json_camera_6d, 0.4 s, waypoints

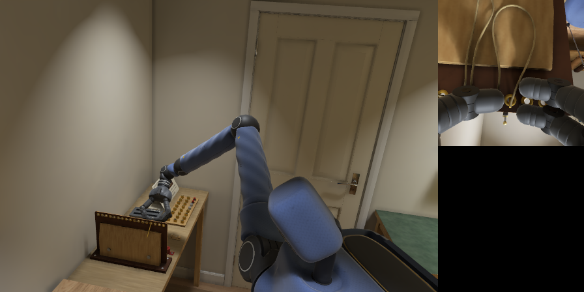R -308 350 1497, -18 82 -55, 98 13 -14, 13, tips 0 -19 158, 15 17 160, -15 17 160. Base. Camera 1073, 7 -94 -33
{"arm": {"position": [-0.308, 0.350, 1.497], "rotation": [0.044, 0.563, 0.825, 0.982, 0.128, -0.139], "gripper": 0.013, "thumb": [0.000, -0.019, 0.158], "index": [0.015, 0.017, 0.160], "middle": [-0.015, 0.017, 0.160]}, "base": [0.000, 0.000, 0.000]}

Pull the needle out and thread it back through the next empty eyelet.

{"arm": {"position": [-0.305, 0.320, 1.488], "rotation": [0.121, 0.152, 0.981, 0.982, 0.128, -0.141], "gripper": 0.013, "thumb": [0.000, -0.019, 0.158], "index": [0.015, 0.017, 0.160], "middle": [-0.015, 0.017, 0.160]}, "base": [0.000, 0.000, -0.001]}
